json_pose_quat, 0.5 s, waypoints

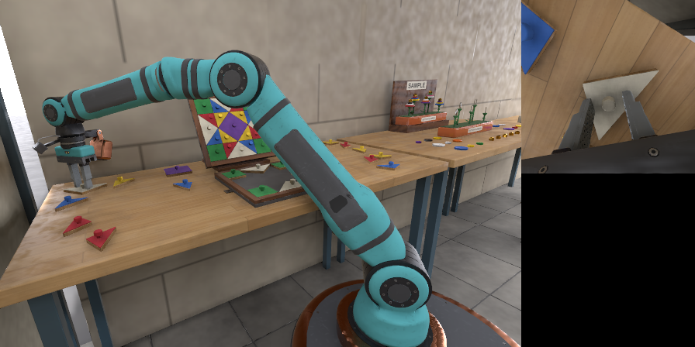R 808 529 26, 0 0 -100, 86 50 0, 36. Camera -183 603 286, 75 -60 -29, -63 -77 -4
{"arm": {"position": [0.808, 0.529, 0.026], "rotation": [0.002, 0.499, 0.867, 0.000], "gripper": 0.036}}

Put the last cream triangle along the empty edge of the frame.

{"arm": {"position": [0.808, 0.529, 0.025], "gripper": 0.011}}
